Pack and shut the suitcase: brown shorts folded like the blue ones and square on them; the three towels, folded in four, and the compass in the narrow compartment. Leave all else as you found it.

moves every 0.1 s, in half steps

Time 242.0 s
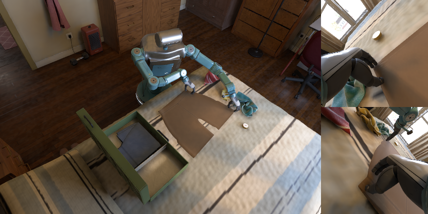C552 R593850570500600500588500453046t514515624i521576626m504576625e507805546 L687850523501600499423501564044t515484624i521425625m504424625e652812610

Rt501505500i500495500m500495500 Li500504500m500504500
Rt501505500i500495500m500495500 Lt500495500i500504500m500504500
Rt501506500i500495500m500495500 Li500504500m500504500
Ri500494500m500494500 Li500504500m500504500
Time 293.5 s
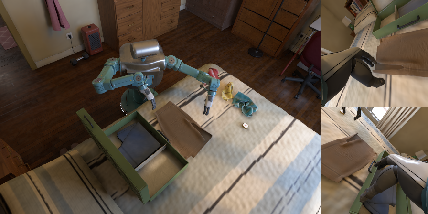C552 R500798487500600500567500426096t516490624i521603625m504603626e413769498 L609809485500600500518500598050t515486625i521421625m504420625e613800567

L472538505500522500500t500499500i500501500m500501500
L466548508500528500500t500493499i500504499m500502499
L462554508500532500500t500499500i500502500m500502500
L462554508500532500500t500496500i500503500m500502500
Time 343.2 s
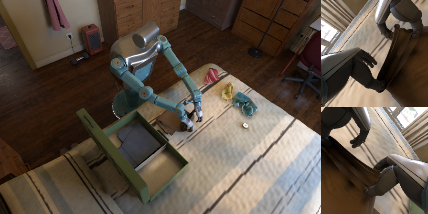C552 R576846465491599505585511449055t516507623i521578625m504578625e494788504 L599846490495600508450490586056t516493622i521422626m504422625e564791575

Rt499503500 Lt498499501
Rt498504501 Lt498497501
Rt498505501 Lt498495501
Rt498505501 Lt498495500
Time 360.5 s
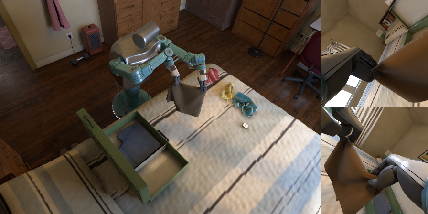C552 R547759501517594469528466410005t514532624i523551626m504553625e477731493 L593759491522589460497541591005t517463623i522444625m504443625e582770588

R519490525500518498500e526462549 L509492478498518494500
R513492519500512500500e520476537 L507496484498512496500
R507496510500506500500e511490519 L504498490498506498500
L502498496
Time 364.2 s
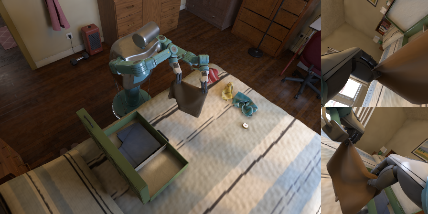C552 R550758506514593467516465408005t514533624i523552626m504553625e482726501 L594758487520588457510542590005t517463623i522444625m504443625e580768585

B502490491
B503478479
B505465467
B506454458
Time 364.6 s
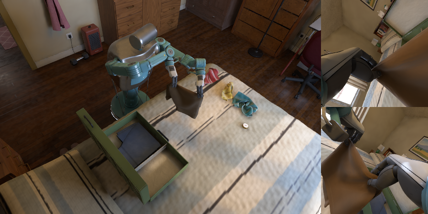C552 R539758494512593466511465407005t514533624i523552626m504553625e470726492 L582758472517588455515542589005t517463623i522444625m504443625e573768571

B506446451
B506440445
B506438443
B506439443
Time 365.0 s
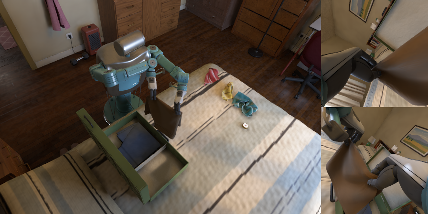C552 R502758462507593465495465406005t514533624i523552626m504553625e433726472 L540758433510588454529542586005t517463623i522444625m504443625e548768533

B506442447
Li498512495 B506449453
B505458461
B504469471
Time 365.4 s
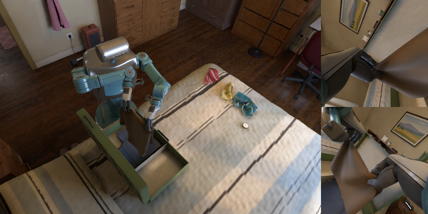C552 R464758439502593465482466408005t514533624i523552626m504553625e398726459 L498758405503588453542542581005t517464623i522444625m504443625e521768502

L506498504 B503482483
hold
hold
hold
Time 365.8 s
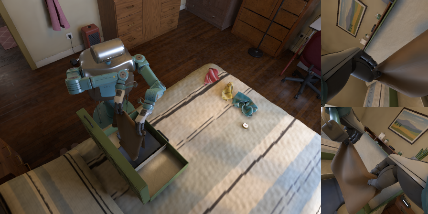C552 R456758435501593464479465409005t514533624i523552626m504553625e391726457 L490758400502588452544542579005t517464623i521444625m504443625e515768497

hold
hold
hold
R500500500500500500500
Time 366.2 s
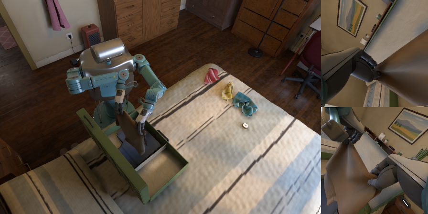C552 R457758435501593464479465409005t514533624i523552626m504553625e391726457 L490758400501588452544542579005t517464623i521444625m504443625e515768497

hold
hold
hold
hold
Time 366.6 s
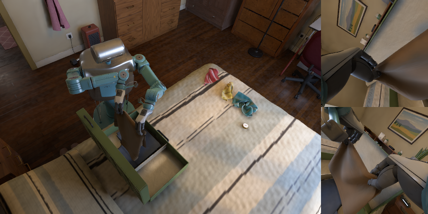C552 R456758435501593464478465409005t514533624i523552626m504553625e391726457 L490758400501588452544542579005t517464623i521444625m504443625e515768497

hold
hold
hold
hold
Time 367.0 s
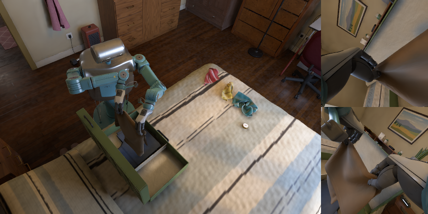C552 R456758435501593464478465409005t514533624i523552626m504553625e391726457 L490758400501588452544542579005t517464623i521444625m504443625e515768497

hold
hold
hold
hold
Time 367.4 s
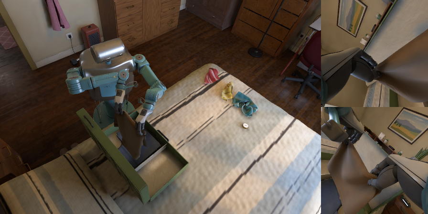C552 R456758435501593464478465409005t514533624i523552626m504553625e391726457 L490758400501588452544542579005t517464623i521444625m504443625e515768497

hold
hold
hold
hold
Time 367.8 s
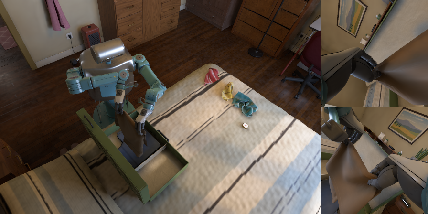C552 R456758435501593464478465409005t514533624i523552626m504553625e391726457 L490758400501588452544542579005t517464623i521444625m504443625e515768497

hold
hold
hold
hold
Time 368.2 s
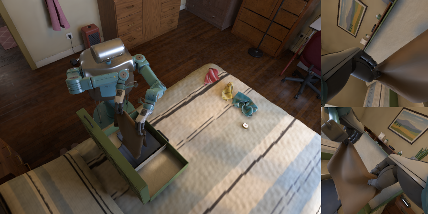C552 R456758435501593464478465409005t514533624i523552626m504553625e391726457 L490758400501588452544542579005t517464623i521444625m504443625e515768497

hold
hold
hold
hold
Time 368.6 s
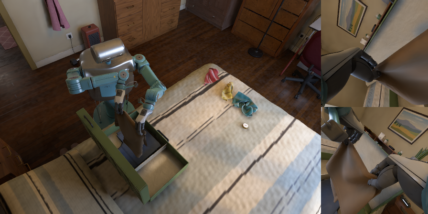C552 R456758435501593464478465409005t514533624i523552626m504553625e391726457 L490758400501588452544542579005t517464623i521444625m504443625e515768497

hold
hold
hold
hold
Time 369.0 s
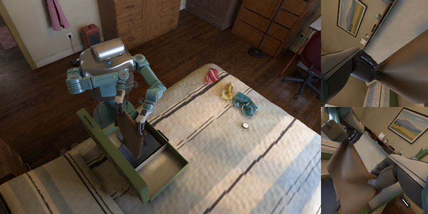C552 R456758435501593464478465409005t514533624i523552626m504553625e391726457 L490758400501588452544542579005t517464623i521444625m504443625e515768497

hold
hold
hold
hold
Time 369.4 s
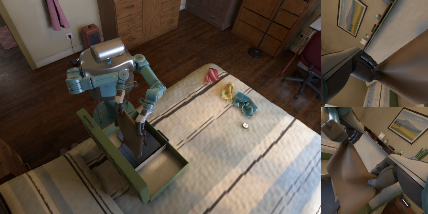C552 R456758435501593464478465409005t514533624i523552626m504553625e391726457 L490758400501588452544542579005t517464623i521444625m504443625e515768497

hold
hold
hold
hold
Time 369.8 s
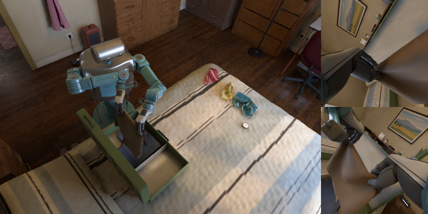C552 R456758435501593464478465409005t514533624i523552626m504553625e391726457 L490758400501588452544542579005t517464623i521444625m504443625e515768497

hold
hold
hold
hold
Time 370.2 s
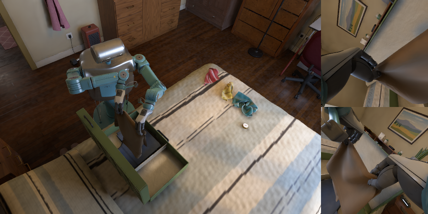C552 R456758435501593464478465409005t514533624i523552626m504553625e391726457 L490758400501588452544542579005t517464623i521444625m504443625e515768497

hold
hold
hold
R498500500 L498500498
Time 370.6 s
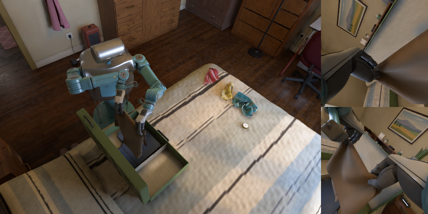C552 R456758435501593464478465409005t514533624i523552626m504553625e391726457 L490758400501588452544542579005t517464623i521444625m504443625e515768497

R494502498 L494502496
R492504494e492498498 L492504494
R492504494e488494499 L492504494
R492504494e488494499 L492504494
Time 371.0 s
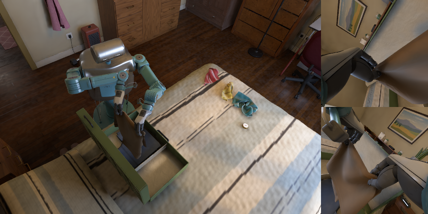C552 R455758434501593464478465409005t514533624i523552626m504553625e390725457 L488758399501588452544542579005t517464623i521444625m504444625e514768496

R492504494e490498498 L492504494
R490504494e490498498 L492504492498498498500
R492504494e490498498 L492504492
R492504494e490498498 L490504492
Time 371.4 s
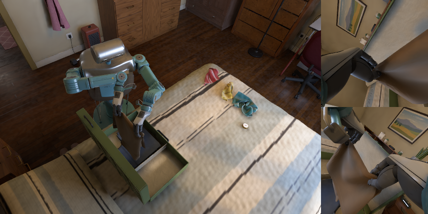C552 R454759432501593464479465409005t514533624i523552626m504553625e388725456 L487759397503588452543542579005t517464623i521444625m504444625e513768495

R492504496e492496500 L490504494
R492504494e490496500 L492506494
R492504494e490496500 L494504492
R492504494e492496500 L492504492
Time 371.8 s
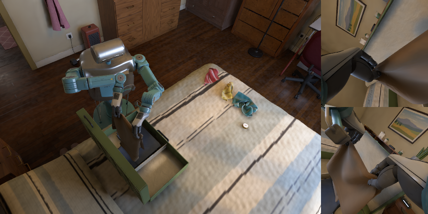C552 R453760431501593464479465409005t514533624i523552626m504553625e386724456 L485760396503588452544542580005t517464623i521444625m504444625e511768495

R492502494e492496500 L492502494
R492502494e492496500 L492504494
R492504494e492494502 L492506492
R492504494e490494502 L492504492
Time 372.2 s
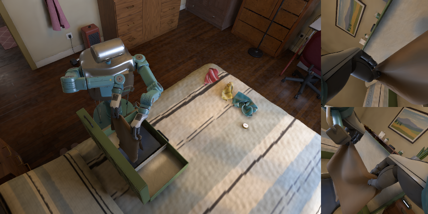C552 R451761429501593464479465409005t514533624i523552626m504553625e384723456 L483761394502588452544542579005t517464623i521444625m504444625e509768494

R492504494e494498500 L492504494498498498500
R494504494e492498500 L492502494
R494504496e490494502 L490504494
R492502494e492494502 L492504492
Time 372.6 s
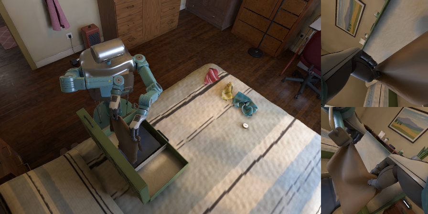C552 R449763428501593464479465409005t514533624i523552626m504553625e382722456 L482762393504587452543542580005t517464623i521444625m504444625e508768493

R492502494e492494502 L492504492
R492504494 L492504492
R492504494 L492504494
R492504494 L492504494
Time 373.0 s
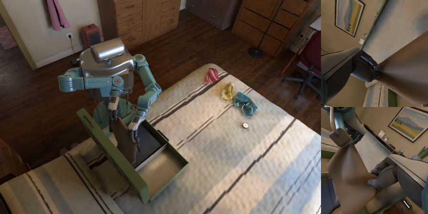C552 R448763426501593464479465409005t514533624i523552626m504553625e381722456 L480763391504587452543542580005t517464623i521444625m504443625e506767492

R492504494e492492504 L492504494
R494504494 L492504492
R492502494 L492504492498498498500
R492504494 L492504492
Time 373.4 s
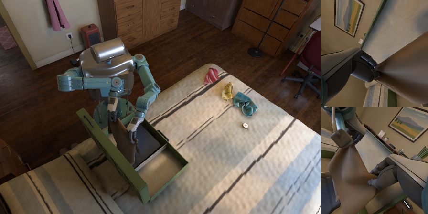C552 R446764425501593464479465409005t514533624i523552626m504553625e379721456 L478764390504587451543542580005t517464623i521444625m504443625e504767492

R492504494 L492504494
R494504494 L492504494
R494504496 L492506494
R494506496 L494508494
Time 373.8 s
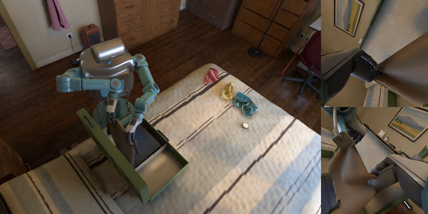C552 R445766423501593464479465409005t514533624i523552626m504553625e378722455 L477765388505587451543543580005t517464623i521444625m504443625e503767491

R494508496 L494508494
R494508496 L494508494
R492508494 L494506496
R492506494 L494506496
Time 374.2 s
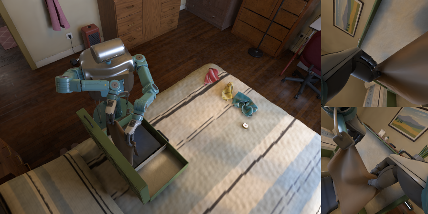C552 R444767422501593464479465409005t514533624i523552626m504553625e376723454 L475767387505587451543542580005t517464623i521444625m504443625e501768491

R494506496 L494508494
R496508498 L494508494
R496508498 L496510496500502500500
R496508498 L496510498
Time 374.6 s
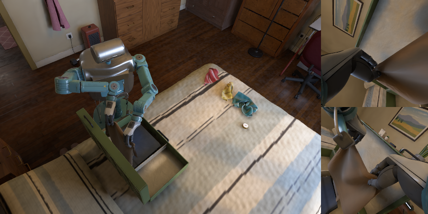C552 R443769421501593464479465409005t514533624i523552626m504553625e376724453 L474769386505587451543542579005t517464623i521444625m504443625e500768490

R496510498500502500500 L496510498
R496510498 L496508496
R496510498 L496510496
R496510498 L496510498500502500500
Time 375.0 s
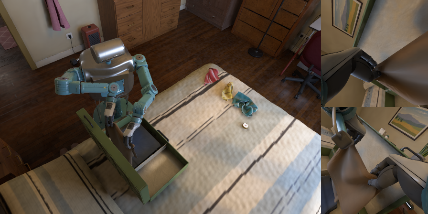C552 R442771420500593464478465409005t514533624i523552626m504553625e375725453 L473771385504587451544542579005t517464623i521444625m504443625e499769490

R496510498 L496510498
R496510498 L498510498
R496510498 L496510498
R496510498 L496510496
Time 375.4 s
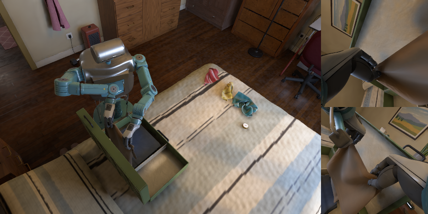C552 R441774419500593464478465409005t514533624i523552626m504553625e375726452 L473774385504587451544542579005t517464623i521444625m504444625e499770490

R496508498 L496510496498502500500
R498508498 L498510498
R498508498 L498508498500502500500e504498500
R498506500
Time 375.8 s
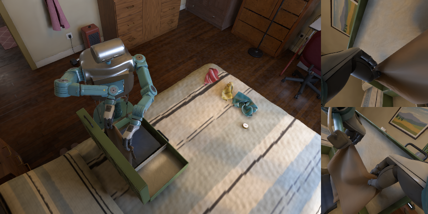C552 R441776419501593464478465409005t514533624i523552626m504553625e374727451 L472776384503587451545543578005t517464623i521444625m504444625e499771490

R498502500
hold
hold
L500500500
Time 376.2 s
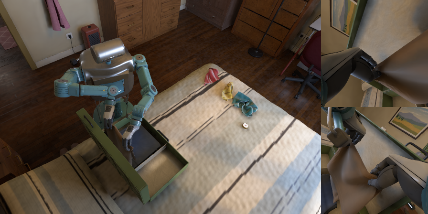C552 R441776419500593464478465409005t514533624i523552626m504553625e374728451 L472776384503587451546542578005t517464623i521444625m504444625e499771490

hold
hold
R502498502
hold
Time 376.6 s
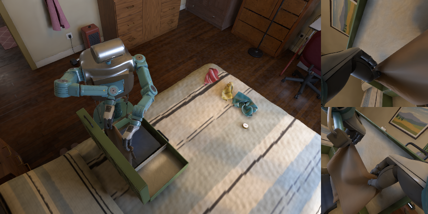C552 R441776419500593464478465409005t514533624i523552626m504553625e374728451 L472776384503587451546542578005t517464623i521444625m504444625e499771490

R500500502
hold
hold
hold
hold
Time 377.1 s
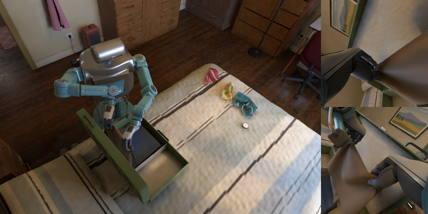C552 R441776419500593464478465409005t514533624i523552626m504553625e374728451 L472776384503587451546542578005t517464623i521444625m504444625e499771490

hold
hold
R506506504502502500500 L506508504
R509518510e514502501 L512518509502502500500
R517528515502500500500e522504501 L519530513506502500500
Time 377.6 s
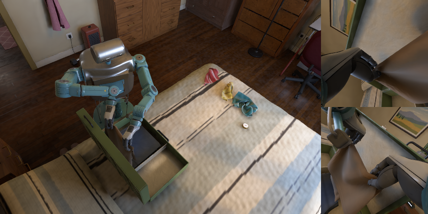C552 R441777419500594465477466409005t514533624i523552626m504553625e376728451 L472777384503587451546542578005t517464623i521444625m504444625e500772491

R519534519504500498500 L521536517506502500500
R521538521 L521538519506504500500
R521540519504502498500 L523540519506504500500
R521538519504502498500 L523538519506504500500
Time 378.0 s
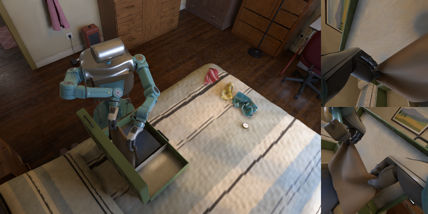C552 R446786424501595468476469408005t514533624i523552626m504553625e382732450 L477786389502589455548539579004t517464623i521444625m504444625e505778493

R521538519506500498500 L523538519506502500500
R521538519 L523538519506502500500
R521538519504500500500 L523538519508504500500
R523536523504502500500e534518504 L525538519508504500500
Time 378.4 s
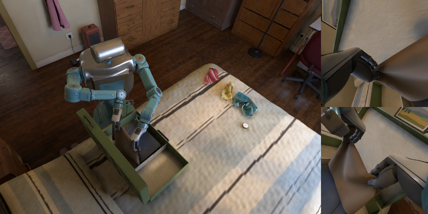C552 R450794427501595470476471407005t514533624i523551626m504553625e388736450 L482793392501591459549536580004t517464623i521444625m504444625e509783496

R525532523506502498500e534516506 L525534521506504500500
R527532523506500498500e532518506 L527534523506502500500
R527532525506500498500e530518505 L527530523506502500500
R527532525504500500500 L529532523506502500500
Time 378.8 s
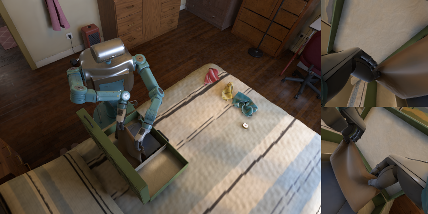C552 R456801433502597474475476406005t514533624i523551626m504553625e395740451 L488801398500593463551532580004t517464623i521444625m504444624e514787500

R527532523506500500500 L529532523506504500500
R529530523 L529530523506504500500
R529532527506500498500e530534505 L527530525508502498500
R527532525506502498500i496485494e526546501 L527534523508502498500
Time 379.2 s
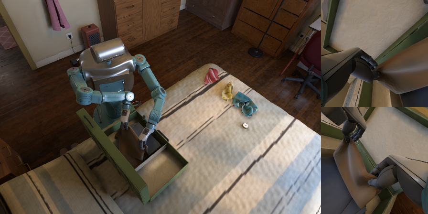C552 R462808438502598478475479406005t513532624i523551626m504553625e401746453 L494808403499595468553528580004t517464623i521444625m504444624e518791504

R527532523e524552501 L529532523506504500500
R527532523504500500500e526552505 L529532523506504500500
R527530525506500500500m500492497e524552507 L529530523508502500500
R527532525506500498500i501485494e524550509 L527530523508502498500
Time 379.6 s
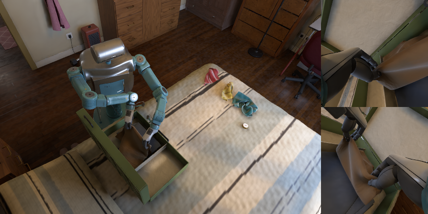C552 R468815444502598482474483405005t512532625i518551626m504553625e407757453 L500815408499596472554524580004t517464623i521444625m504444624e521793508

R527534523506500498500t505524492e520552509 L527534523508502498500
R527534523506500498500e521550513 L527534521510504498500
R527532523506502498500i502485494e523542517 L527532521510504498500
R527532523506502496500e521540517 L527532523510504498500
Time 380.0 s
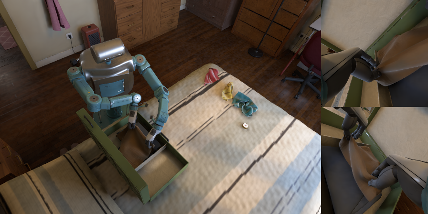C552 R474822449503599486473488405005t512531625i517550625m504552625e412767456 L506822413499598479557518581004t517464623i521444625m504445624e524795511

R525532523e521542519 L527532523508502498500
R521528519504500498500 L523526517508502498500
R515520517504500498500 L515518513506502498500
R508510508 L508510506
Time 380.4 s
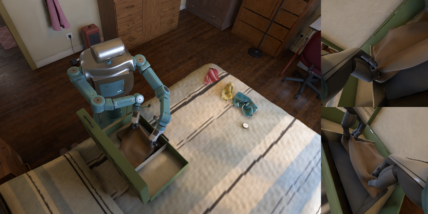C552 R478828453504599490472491404005t512531625i517550625m504552625e415773460 L510828418500599484558513580004t517464623i521445625m504445624e525796513

R504504504
hold
L500500500
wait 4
R502504502 L504504504502500500500
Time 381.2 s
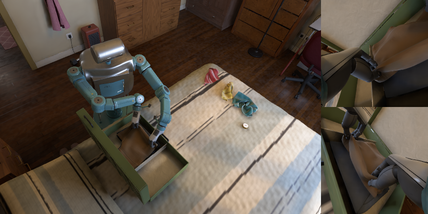C552 R479829453504599490472492404005t512531625i517550625m504552625e416774460 L511829418500599484558513580004t517464623i521445625m504445624e525796513

R506506506502500500500 L506506506
R508508508 L506508506502502498500
R506506508502500500500 L506506506502502498500
R506508506502500500500 L508506506504502500500
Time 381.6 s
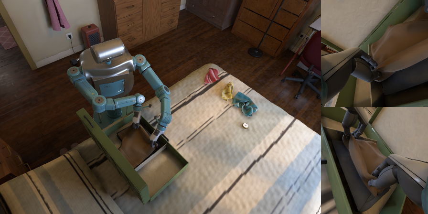C552 R480830455504599491472492404005t512531625i517550625m504552625e417775461 L512830419501599486559511580004t517464623i521445625m504445624e526797514

R508508506504500500500 L508508506
R506508508 L506508506502500500500
R506506508502498500500 L506508506502500498500
R506506506502498500500 L506506506
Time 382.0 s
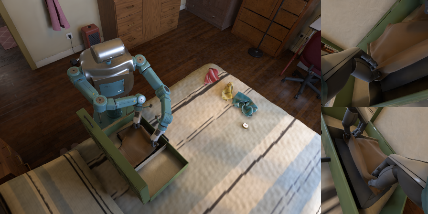C552 R481832456504600493472494404005t512531625i517550625m504552625e418776463 L513831421501599487559510580004t517464623i521445625m504445624e526797514

R506506506502500500500 L508506506502502500500
R506508508502500500500 L508508506504502500500
R508508508502500500500 L506508506
R508508506502500500500 L504506506502500498500
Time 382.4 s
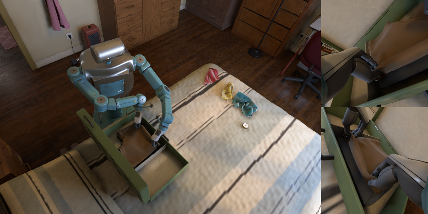C552 R483833457504600494472496404005t512531625i517550625m504551625e419777464 L514833422501599490560508580004t517464623i521445625m504445624e526797515

R506506506 L506506506502500498500
R504508506502500498500 L506508506504502500500
R506510506504500498500 L506510506
R506510506 L504510506502502500500
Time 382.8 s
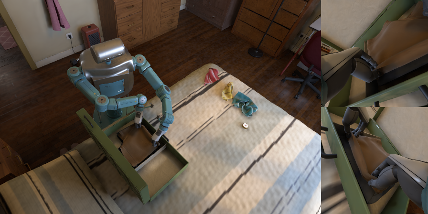C552 R484835458504600495472497404005t512531625i517550625m504551625e420778465 L515835424501600491561506579004t517464623i521445625m504445624e527797515

R506508508 L506510506502500498500
R504508506502500500500 L506510506504500498500
R504510506504500498500e500516504 L506512506
R506510506e500520504 L506512504504502500500i499512495
